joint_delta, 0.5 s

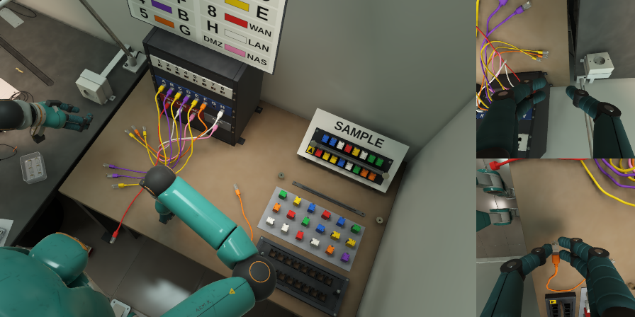R joints 72 46 -63 112 74 -93 76, 404 -105 104, 4 0 -100, 100 2 4, 7, tips 0 -12 145, 12 11 146, -12 12 146. L joints 52 75 -42 126 54 -69 -37, 502 253 197, 62 -12 -78, 19 98 1, 31, tips 0 25 146, 12 -23 147, -12 -23 146. Torso joints 481. Base. Camera 162 -394 1171, 40 17 -90, 46 -89 3

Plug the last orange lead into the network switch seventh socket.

R477388433419439540530493t500512495i500490496m500488495 L502502502502501499501501t500500500i500499500m500501500 T499 B500500500
